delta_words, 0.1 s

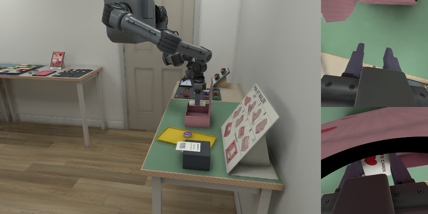R 221 505 1351, 0 100 0, -18 0 -98, 55. L 242 454 1503, 30 94 -18, -89 35 29, 40. Base. Camera 605, 0 37 93, 100 1 0

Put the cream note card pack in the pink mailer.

R right 2 down 17 near 1 tipaway 0 close 10 L right 0
